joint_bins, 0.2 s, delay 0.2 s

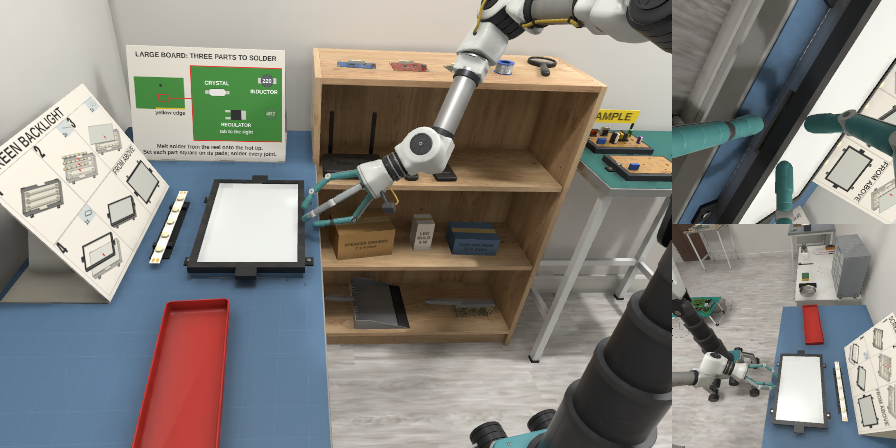R joints 25 83 -82 107 -37 -39 129, 508 -476 38, 80 -14 -58, 57 -10 81, 40, tips 0 -26 200, 23 13 200, -23 13 200. Torso joints 436. Base. Camera 689 381 618, -23 -79 -56, -97 24 5

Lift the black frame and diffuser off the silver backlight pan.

128 128 128 128 128 128 128 58 128 128 128 128 128 128 128 128 128 128 128 128 128
